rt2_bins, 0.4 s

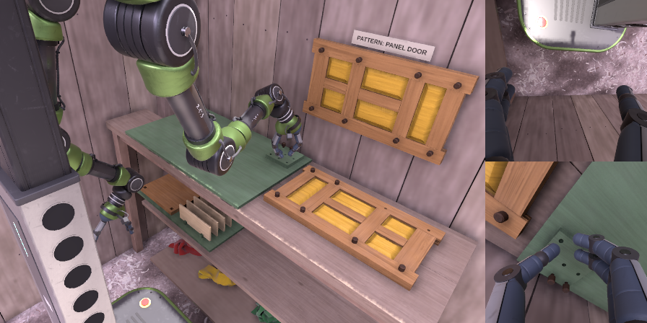R 648 -142 931, 8 1 -100, -71 70 -5, 16, tips 0 -16 145, 12 17 146, -12 17 146. L 110 221 619, -17 0 -98, -98 0 17, 126, tips 0 75 145, 12 -74 147, -12 -74 147. Base. Camera -257 -734 1574, 63 56 -54, 68 -73 5

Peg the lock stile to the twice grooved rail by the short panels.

0 180 170 128 125 109 145 217 128 123 129 128 131 129 128 130 129 128 128 128 128 128 128 0 128 128 128 128 128 128 128 128 128 128 128 128
